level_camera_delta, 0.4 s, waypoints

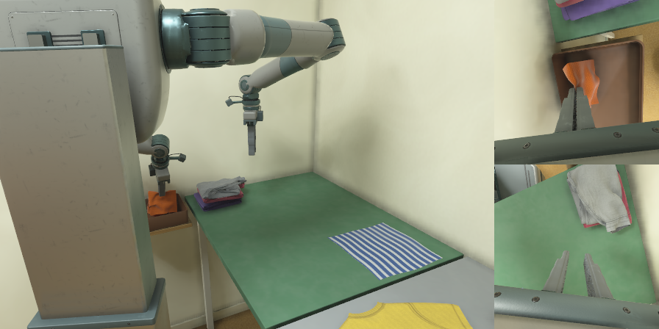R 8 382 1264, 0 100 0, 12 0 99, 30. L -379 562 1289, -17 90 40, 35 44 -83, 3. Base. Camera 1414, -1 33 94, 100 3 0

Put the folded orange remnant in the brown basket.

R500500500 L514535469502500500497 B500500500
